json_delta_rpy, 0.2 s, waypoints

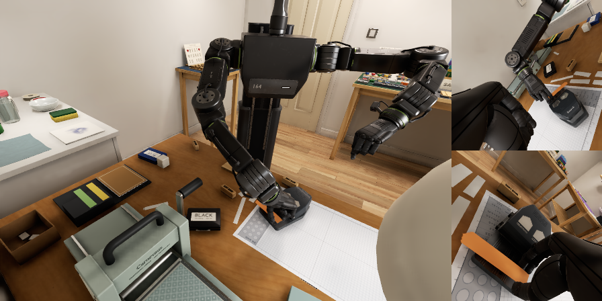R 571 -28 32, 8 4 -100, -45 89 0, 19, tips 13 23 104, 20 54 105, 5 55 105, -8 34 54, -18 33 49. L 497 177 204, 8 -18 -98, -41 89 -19, 0, tips 18 -37 67, 15 -41 105, 5 -37 63, -9 -34 55, -19 -32 50. Base. Camera 999 -198 520, -85 2 -53, 0 100 4

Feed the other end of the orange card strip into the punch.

{"right": {"position": {"x": -0.4, "y": 0.0, "z": -5.0}, "rotation": {"roll": 0.2, "pitch": -0.5, "yaw": 0.3}, "grip": 0.05, "thumb": {"thumb_x": -0.2, "thumb_y": 2.9, "thumb_z": -0.6}, "index": {"index_x": -0.1, "index_y": -0.5, "index_z": -0.2}, "middle": {"middle_x": -0.1, "middle_y": -2.4, "middle_z": -0.3}, "ring": {"ring_x": -0.7, "ring_y": 0.1, "ring_z": 0.6}, "little": {"little_x": 0.1, "little_y": 0.0, "little_z": -0.1}}, "left": {"position": {"x": -0.1, "y": -0.8, "z": 0.2}, "thumb": {"thumb_x": 0.0, "thumb_y": -0.1, "thumb_z": 0.1}, "index": {"index_x": -0.4, "index_y": -0.8, "index_z": -0.3}, "middle": {"middle_x": -0.2, "middle_y": 0.1, "middle_z": 0.4}, "ring": {"ring_x": 0.0, "ring_y": 0.0, "ring_z": -0.1}, "little": {"little_x": -0.3, "little_y": -0.1, "little_z": 0.6}}, "base": {"forward": 0.1, "left": 0.1, "turn_left": 0.0}}
